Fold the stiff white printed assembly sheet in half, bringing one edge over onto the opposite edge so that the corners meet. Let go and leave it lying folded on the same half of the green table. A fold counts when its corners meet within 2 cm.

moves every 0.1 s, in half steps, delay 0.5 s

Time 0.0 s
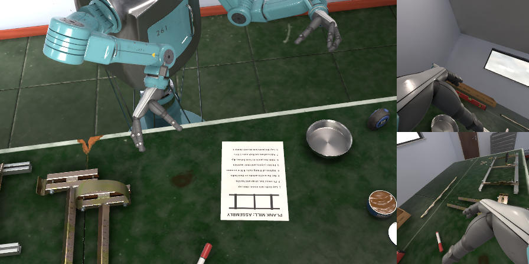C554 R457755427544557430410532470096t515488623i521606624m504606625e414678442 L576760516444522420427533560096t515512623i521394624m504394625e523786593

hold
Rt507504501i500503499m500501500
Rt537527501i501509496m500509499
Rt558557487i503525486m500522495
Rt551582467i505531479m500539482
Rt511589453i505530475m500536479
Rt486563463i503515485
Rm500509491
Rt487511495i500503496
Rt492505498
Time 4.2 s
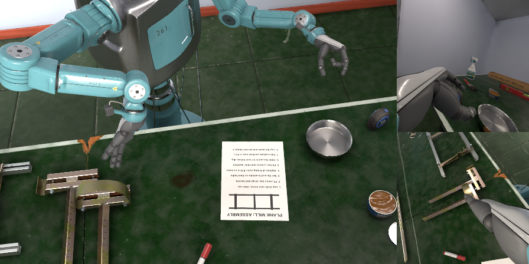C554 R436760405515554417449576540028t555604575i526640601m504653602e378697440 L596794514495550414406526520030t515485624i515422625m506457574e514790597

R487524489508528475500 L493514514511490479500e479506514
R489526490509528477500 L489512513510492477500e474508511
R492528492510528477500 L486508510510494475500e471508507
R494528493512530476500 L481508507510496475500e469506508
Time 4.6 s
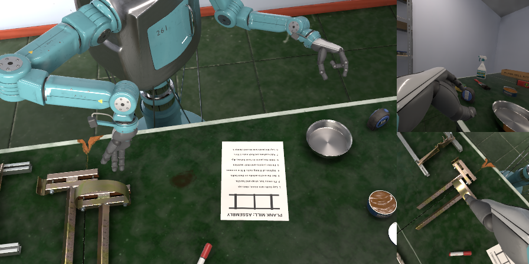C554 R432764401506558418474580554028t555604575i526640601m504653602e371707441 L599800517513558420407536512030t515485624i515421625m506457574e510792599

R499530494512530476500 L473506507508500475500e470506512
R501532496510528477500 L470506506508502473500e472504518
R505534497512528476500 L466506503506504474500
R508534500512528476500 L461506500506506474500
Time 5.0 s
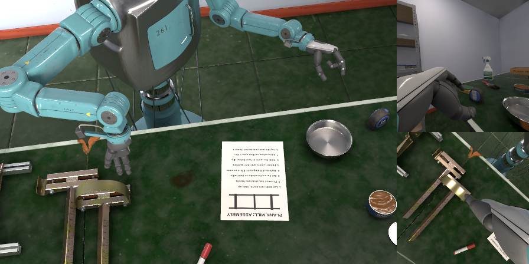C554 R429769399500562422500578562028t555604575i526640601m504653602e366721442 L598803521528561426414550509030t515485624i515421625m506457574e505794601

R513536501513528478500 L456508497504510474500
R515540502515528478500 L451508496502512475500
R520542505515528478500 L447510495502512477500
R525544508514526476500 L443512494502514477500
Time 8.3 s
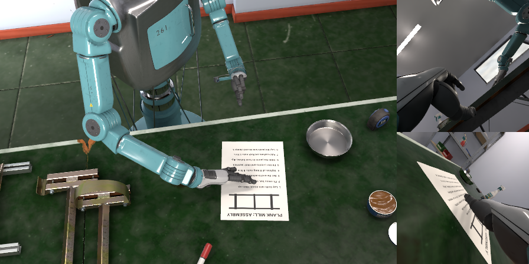C554 R500835427524597491596477516028t555604575i526640601m504653602e407784464 L518832521509527404496596527030t515485624i515421625m506457574e496792618

R500512500
R498524500
R498524500
R499516504i501503496
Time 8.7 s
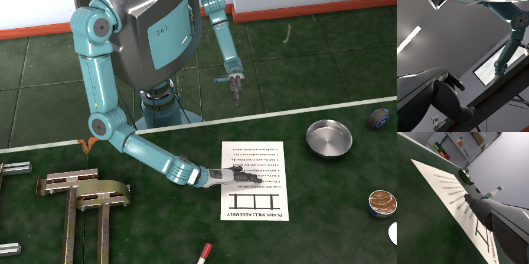C554 R504837429526596492596476515028t555604575i526640601m504653602e410784465 L515833522506526404497597526030t515485624i515421625m506457574e496792617

R498512517500498502500i501502497
R496510534500494502500
R495508551501492504500i502501498
R494506564501492504500m501500501
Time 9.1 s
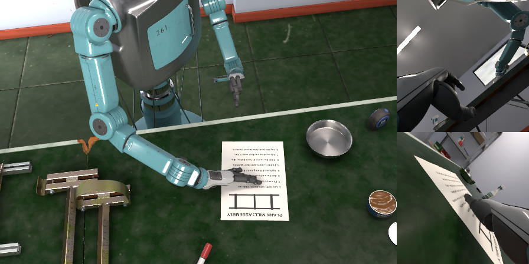C554 R504841429526596492596475515029t555604575i526642599m504653602e411785466 L515833522506526404497597526030t515485624i515421625m506457574e496792617

R494506572499490504500i503500498m501500501
R495506578499490502500i503500498
R496506580500490502500i503500498
R495506578501490504500i503499498e484514533
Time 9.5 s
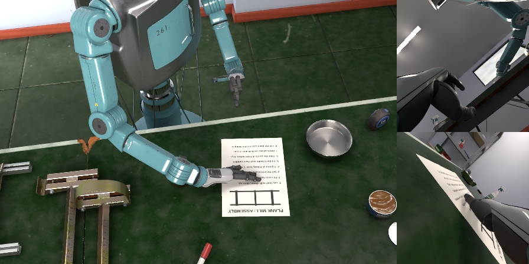C554 R503841435527596494595474517030t555604575i525644597m504653601e409786468 L515833522506526404497597526030t515485624i515421625m506457574e496792617

R496504571499490504500i503497501m500498502e488514532
R496504563499490502500i503500496
R495504553500492502500i503500498
R496504542500494502500i501499499
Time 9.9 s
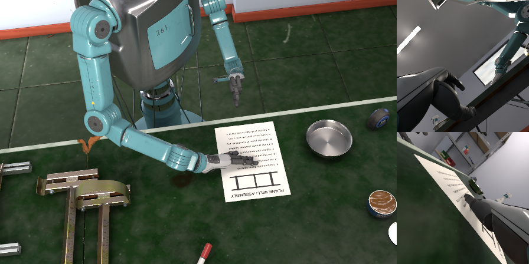C554 R503842451527596495594474523031t555604575i526644596m505654601e404789474 L515833522506526404497597526030t515485624i515421625m506457574e496792617

R498502525i499499502m500497504
R499502511i498499503
Ri498501502m501496504
Ri498499503
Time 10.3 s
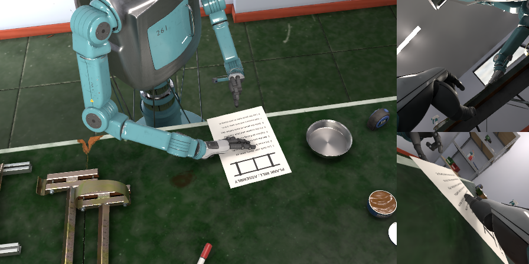C554 R502842464527596497592475529031t555604575i529644593m504655600e401791479 L515833522506526404497597526030t515485624i515421625m506457574e496792618

R500500500i499498503m502496504 L499500496t500497500i500502500
R498486500i499499502 L494500483500496500500t500495500i500505500
R497472495 L488500470500492500500
R487468472499502502500m501500501 L486498462500488500500t500496500i500504500
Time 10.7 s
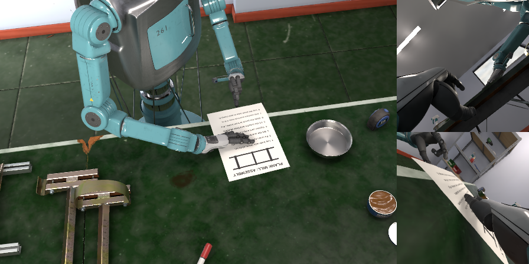C554 R502842467528596497592474530031t555604575i528644595m503654601e400792481 L515833522506526404497597526030t515485624i515421625m506457574e496792618

R474472449500506502500m500502498 L488498462502484500500t500496500i500504500
R460482426500510500500i500500499 L492498463502488500500i500504500
R451492414500512500500m499501498 L498498468500492500500t500497500i500504500
R450500410500512500500e473482474 L501498473t500497500i500504500
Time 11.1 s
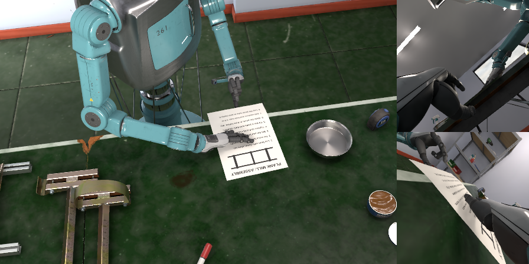C554 R501839467527596497592475530029t555604575i526643597m505651604e400791480 L514833519509526404496597526025t515481624i515425625m506457574e495793616

R452504411500512500500 L503498479t500496500i500504500
R460512426500510500500 L503498487i500504500
R469518442500508500500 Lt499496500i499504500
R483524467 L500500500t499496500i499504500
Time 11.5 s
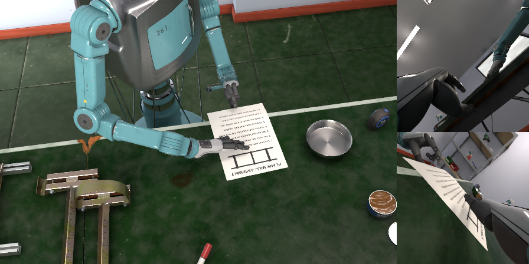C554 R494835452526596496594476524029t555604575i526643597m505653603e394788474 L513832511517526405494596526019t515478624i516429625m506457574e490795610

R493526489 Lt500496500i500504500
R500524500 Lt500496500i500505500
R500518500 Lt500496500i500505500
Lt500496500i500505500
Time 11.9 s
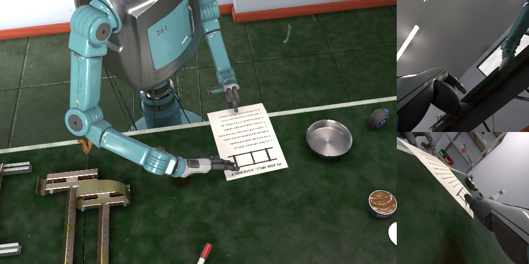C554 R485837436526596494595475517030t555604575i526643596m504653602e391785470 L513832508518526405494596526013t515474624i516434625m506457574e490795608

Lt500496500i501505500
R500504502i501500501 Lt500496500i501505500
Rm500499502 Lt500496500i501505500
Ri501499502 Lt500496500i501505500
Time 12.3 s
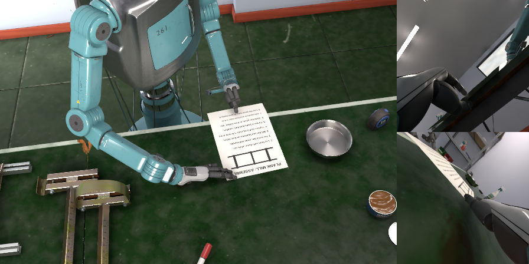C554 R484841435526596494595475517030t555604575i526643596m504654601e392785470 L513832508518526405494596526006t515469624i515439625m506457574e490795608

Lt500496500i501505499
Ri501498503m501498503 Lt500496500i501505499
Rm501497503 Lt500495500i500505499
Ri500497503 Lt500495500
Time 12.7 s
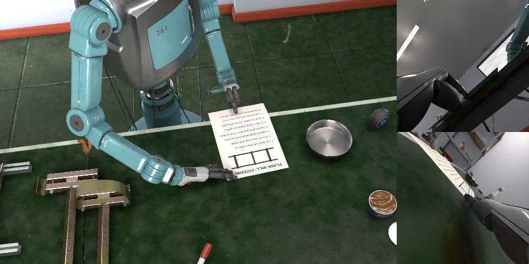C554 R484842435527596494595475517031t555604575i527645595m504655600e392785470 L513832508518526405494596526000t515464624i516445626m506457574e490795608

Ri500499501m500498502 Lt500493499i500505498
Ri500499501m500498503 Lt500495499i500503499
Ri500497503 Lt500491497i501508498m500500498
Rm500497503 Lm500500497
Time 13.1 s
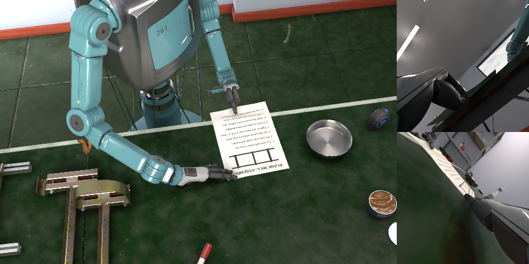C554 R484842435527596494595475516031t555604575i527645596m504654601e392785470 L513832508518526405494596526000t515462625i517448626m506457574e490795608

Rm500495505 Lt501490497m500500497
Lm500500497
Rm500497502 Lm500500497
Rm500498502 Lm500500497
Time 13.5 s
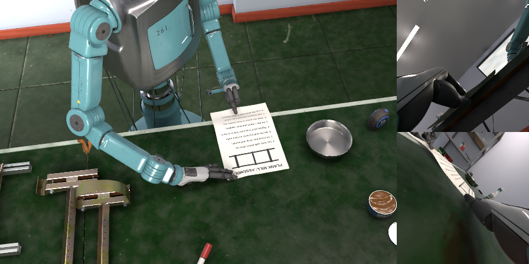C554 R484842435527596494595474516031t555604575i527644596m505654601e392786470 L513832508518526405494596526000t515461626i516448626m506457574e490795608

R498506500499500504500 Lm500500497
hold
Lm500499498
hold
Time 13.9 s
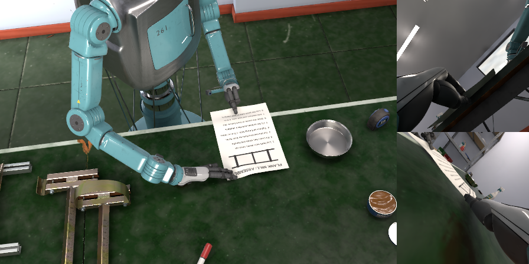C554 R485841435527596494595474517030t555604575i527643597m504653602e392786470 L513832508518526405494596526000t515461625i516447626m506456570e490795608

L500482494509500502500
L503454487524500504500
L504434483534500506500
L505428478536500505500
Ri501497503 L505428472536500505500
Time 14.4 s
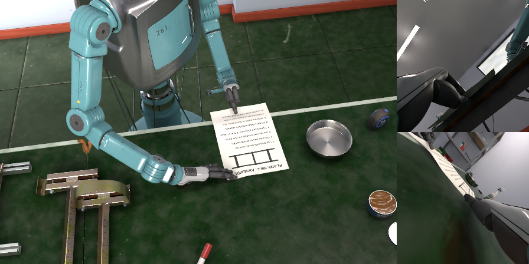C554 R484841435527596493595474516030t555604575i527644596m504653602e392786470 L513832508518526405494596526000t515461625i516447626m506456566e490795608

L506430466536502505500
L506430459536502505500
Rm501498503 L508434452536500505500
L511438446536500505500
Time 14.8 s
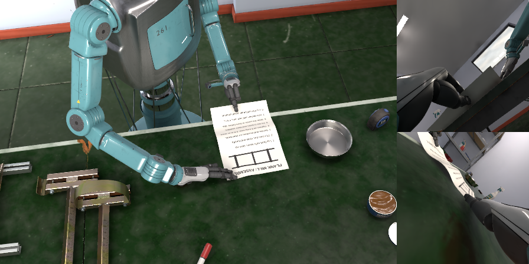C554 R484841435527596493595474516030t555604575i527644596m504653602e392786470 L514823505517544412491590543000t515461625i516447626m506455566e490792621

L513442437537500507500
Rm500497503 L512450427537500507500
L514464420539500506500
Ri501498503 L514478412539500506500e561472360
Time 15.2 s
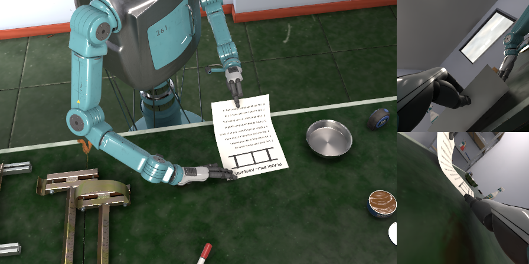C554 R484841435527596493595474516030t555604575i527643597m504653602e392786470 L515809498514566426488575565000t515461625i516447626m506455566e498792619

L516486403537500507500e575446359
L519496398534500506500e564432366
L521508396530500505500e531434372
L518528402524500504500e501444390
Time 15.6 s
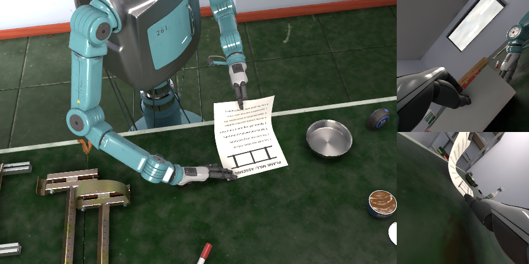C554 R484841435527596493595474516030t555604575i527643597m505654602e392786470 L517798484511584446485555582000t515461625i516447626m506455566e510792596

Rm499497503 L514548412519500503500e495444410
L511560431513500503500e503446433
L510562452e507456455
L509548473502500500500e504474476
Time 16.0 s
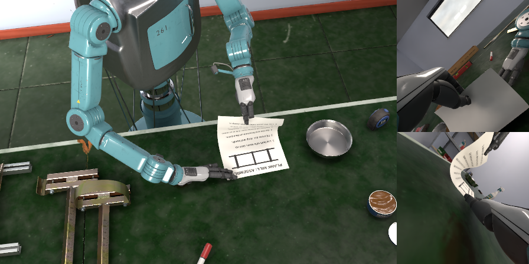C554 R484841435527596493595474516030t555604575i527644597m505653602e392785470 L521796465506595470484530594000t515461625i516447626m506455566e522779567

L506524490500500500500e502490491
Ri500497504
hold
hold
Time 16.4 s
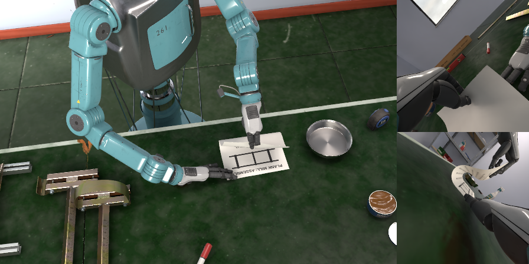C554 R484841435527596493595474516030t555604575i527644597m504653602e392785470 L523806448504599483483517597000t515461625i516447626m506455566e522768551

Ri500498501
hold
Ri500499500m501498503
R498506499i500498501m501498502
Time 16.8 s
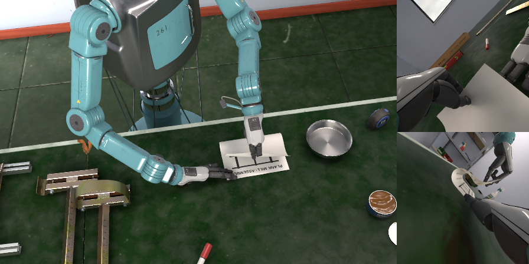C554 R484841435527596493595474517030t555604575i527644597m504653602e392785470 L524810446504599484483517597000t515461625i516447626m506455566e523767550

Ri500498501 L500506498t500492497
Ri500498500 L501528496496502499500t500499499i500500499m500501502e504498499
Rm501499501 L502550493494504500500t500512500i499486501m500501505e506494499
Ri500500498 L504558493492504500500t500520500i498477501m500500506e503494495
Ri500498500 L504554491492506500500t500520500i499480500m500499504e498494492
Ri500497502 L503540489491506498500t500512499m500500502e495494489
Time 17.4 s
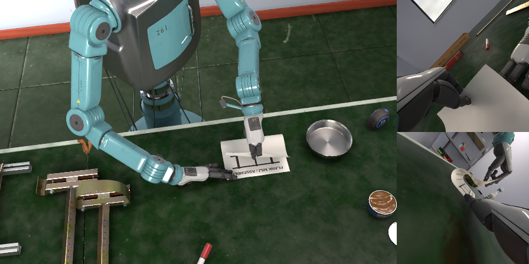C554 R484841435527596494595474517029t555604575i527643598m504653603e392785470 L524811446504599483483517597000t515461625i516447626m506455566e523767550

Ri500496503m500498503 L503526489491506498500m500500502e496494491
Ri501497503 L502512491492504500500e496496493
L502504493494502500500e499498496
Ri501498503 L502500491493502498500m500500501e500498498
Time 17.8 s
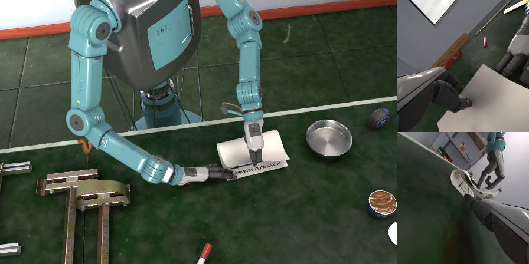C554 R484841435527596493595475516030t555604575i527643596m505654601e392785470 L524820445504598479486521597014t515474625i515432627m506456571e523766549

Ri501498504m499498503 L502498491493500498500e500498498
Ri501497505
Rm499497503 L500500500498500500500
Ri502498503m499495505
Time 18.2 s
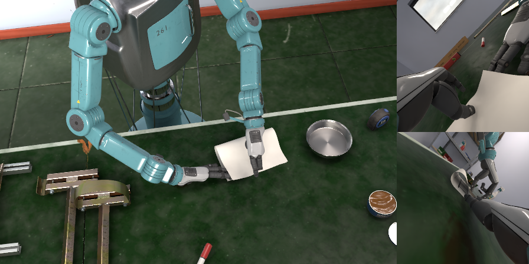C554 R484841435527596493595475516029t555604575i526642596m505654602e392785470 L525825442504596473489527596025t515481624i515425626m506456573e522765548

R500506500
Rm499499501
Ri501499502m499499501
hold
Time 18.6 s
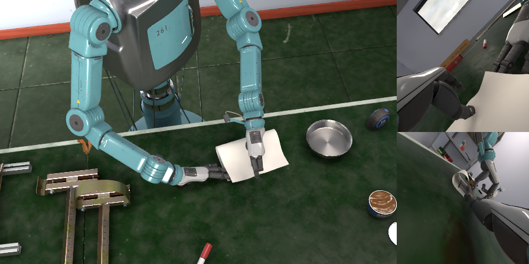C554 R484841435527596494595474516030t555604575i526643597m505654602e392785470 L525825441505595469490531595026t515482624i515425626m506456574e522765547

hold
Ri501498502
Ri501499501
Ri501498502
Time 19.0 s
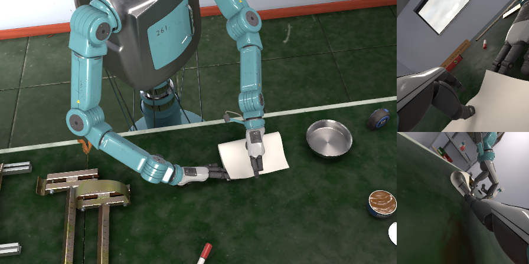C554 R484841435527596494595474517030t555604575i527643597m504653602e392785470 L525825441504595469490531594026t515482624i515425626m506456574e522765548

Ri500497503
L500504500
L500508500
R500500500m500498502 L500510498
R500494500
R491488498m500498502
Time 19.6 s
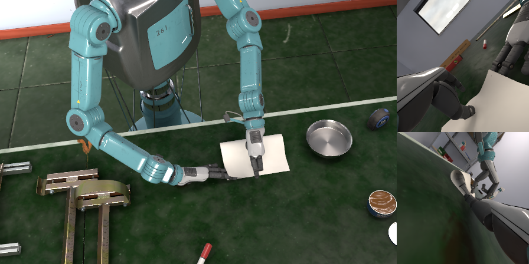C554 R484841435527596494595475517031t555604575i527644596m504654602e392785470 L525825441504595469490531594026t515482624i515425626m506456574e522765548

R476486496m500499501
R460484496500502500500i500501499m500501499
R445482502500504500500i500502498
R444470514500500500500
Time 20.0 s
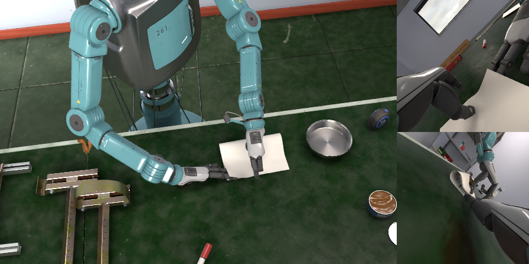C554 R484841435526596493595475517029t555604575i527643597m504653603e392785470 L525826441504595469490531594026t515482624i515425626m506456574e521765547

R458450538500492500500
R488442559500486500500 Lt501500501
R527454572500482500500e497500503
R559476567502482501500e535518501
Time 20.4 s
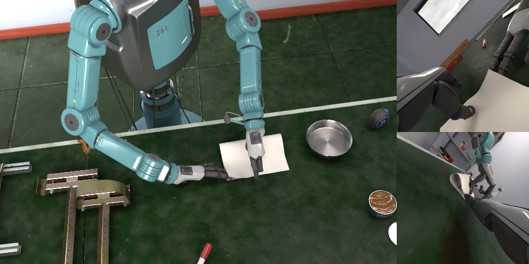C554 R478838435526596493596476516029t555604575i527642599m504652603e384783470 L525826441504595469490531595026t515482624i515425626m506456574e522765547

R577498550502484500500e563528496
R572518537500488500500e564528500
R548538533500494500500 Lt501501500
R523544531
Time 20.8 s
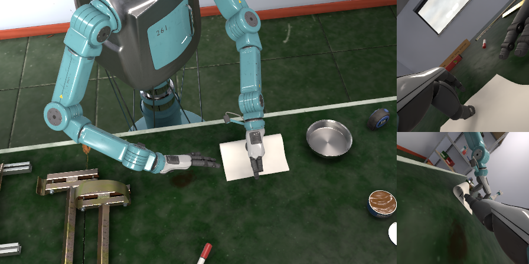C554 R472828444526596494595476522030t555604575i527643597m504653603e376780472 L525826441505595469490531595025t515481625i515425626m506456574e522765547

R507542527
R500536523
R497530521 Lt501501499
R496522516 L502498501500498500500
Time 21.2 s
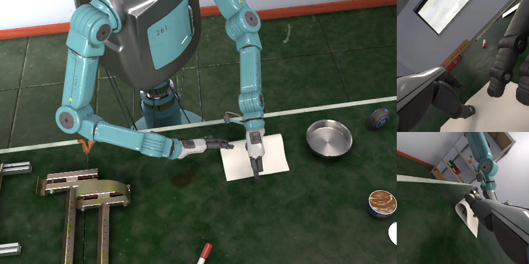C554 R486829455526597497592476531030t555604575i527643597m504653603e387785472 L525826441504595469490531595025t515481625i515425626m506456574e522764547

R498510507 L505480505500496500500
L516460514500494500500e536500526
L536452534500490500500t499500501e553500544
L549462555500492500500
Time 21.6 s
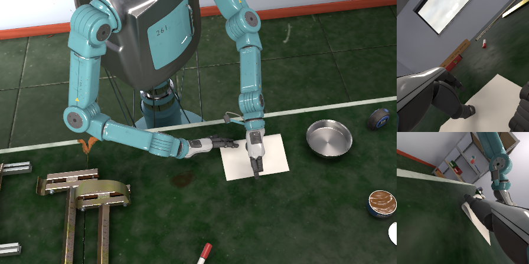C554 R488837460526596497592476532030t555604575i527643597m504653603e388787477 L525826441504595469490531595025t515481625i515425626m506456574e522764547

L553482577
L543498588500498502500t500499500
L528504586
L514514571
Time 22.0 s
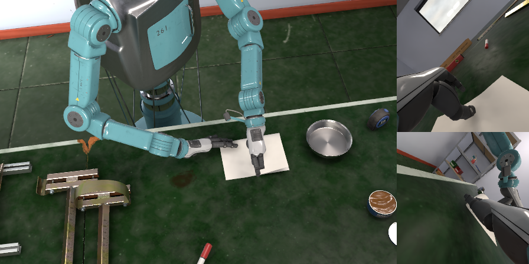C554 R487839462526596497592476531030t555604575i527643597m504653603e388788477 L528820443506595470487531594026t516482624i515425626m506456574e528765553

L502530549
L497538530
R500504500 L497538519
R500506500 L499530513
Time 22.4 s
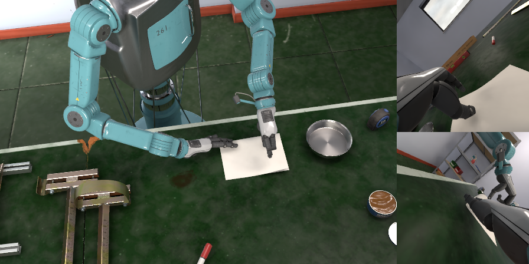C554 R487839462526596498592476531030t555604575i527643597m504653603e388788477 L538817460506595470483531594026t515482625i515425626m506456574e539768571

R500508500 L500518506
R500506500 L498510500
R500504500
hold
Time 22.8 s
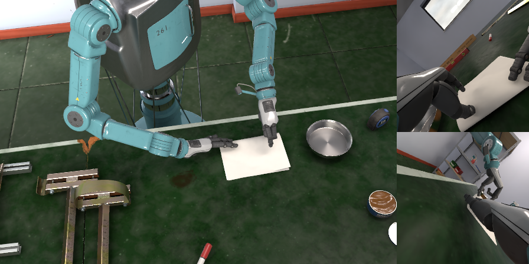C554 R487839462526596497592476531030t555604575i527643597m504653603e388788477 L538823469506595470483531594025t515481625i515425626m506456574e538772578

Lt500501500
Rm501501499
R500494500 L500496500t501505500i500496500
R500478500 L500478500t501513500i500490500
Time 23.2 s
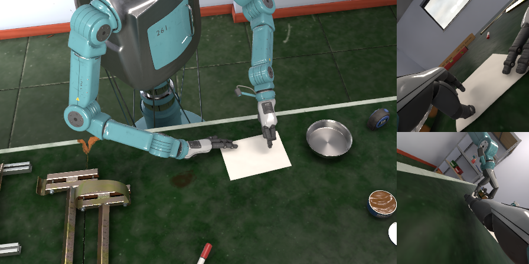C554 R487841462526596497592476531030t555604575i527643597m504653603e388788478 L538826470506595470483531594025t515481624i515425626m506456574e538772579

R497462497 L504454501i500490500e522480507
R488450493 L510436506t500507500e532470510
R476442486 L519426516e536464520
R463436478 L529418525t500499500e541456531
R455436468 L541418537498500499500t500499500
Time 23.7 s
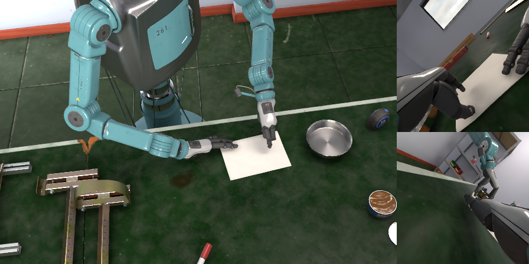C554 R487840462526596497592476532030t555604575i527643597m505654602e387787477 L538825471506595470483530594028t515483624i515423626m506456574e538772579

R449440462 L551424547496500499500
R448448460e457464478 L554436550494500500500
R451460461 L554450550494500500500
R463472468 L541466539496500499500
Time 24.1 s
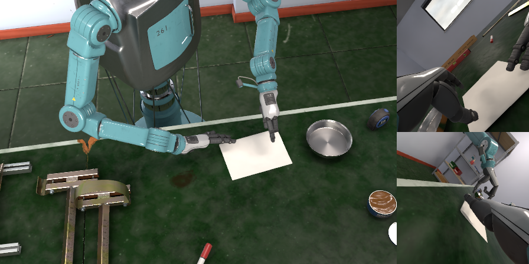C554 R484828459526596497592476531030t555604575i527643597m505654601e382784474 L541811473506595470483531594042t515493624i515415626m506456574e546765583

R481486482 L521484519
hold
hold
L500500500
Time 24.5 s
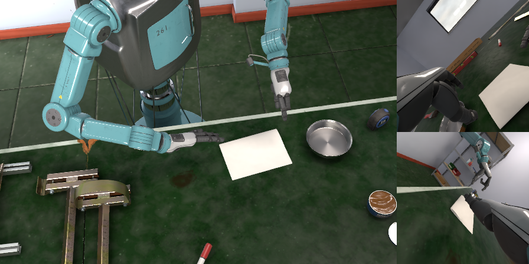C554 R473816452527596497592476531030t555604575i527643597m505654601e372776469 L551796483507594466483534592041t515492624i515415626m506456574e553756595

hold
hold
hold
hold
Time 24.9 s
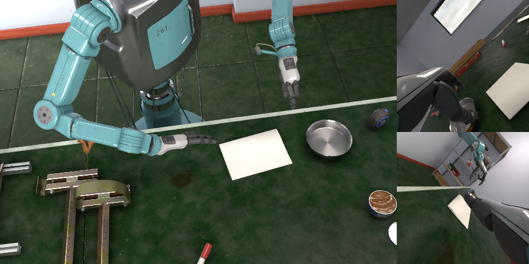C554 R469814448526596497592476532030t555604575i527643597m505654601e370774468 L556793486507593465484536592041t515492624i515415626m506456574e554754598

hold
hold
hold
hold
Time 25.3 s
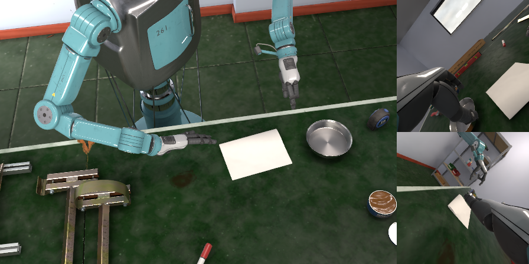C554 R469814448526596497592476531030t555604575i527643597m505654601e370774468 L556793486507593465483536592041t515492624i515415626m506456574e554754598

hold
hold
hold
hold
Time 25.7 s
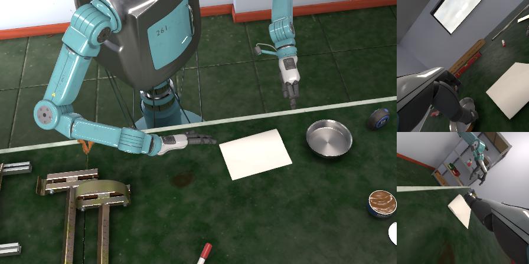C554 R469814448526596497592476531030t555604575i527643597m505654601e370774468 L556793486508593465483536592041t515492624i515415626m506456574e554754598

done
